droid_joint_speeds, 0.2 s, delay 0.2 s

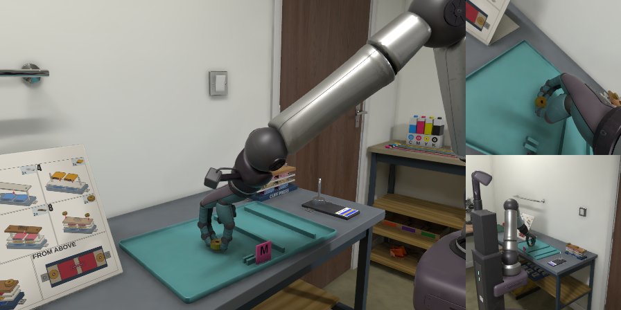R joints -50 26 -5 103 -47 33 83, 468 327 26, 0 0 -100, 100 0 0, 20, tips 15 29 124, 24 63 125, 7 63 125, -9 40 58, -21 39 53. Torso joints 408. Base. Camera -50 785 355, 70 -68 -21, -70 -72 0

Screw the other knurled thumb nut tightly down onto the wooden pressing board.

[0.09, -0.09, 0.06, -0.05, 0.11, 0.08, -0.19, 0.95, 0.000, -0.005, 0.000, 0.002, 0.006, 0.001, 0.000, 0.000, 0.000, -0.005, 0.003, -0.001, -0.002, 0.004, -0.006, 0.000, 0.000, 0.000, 0.00]
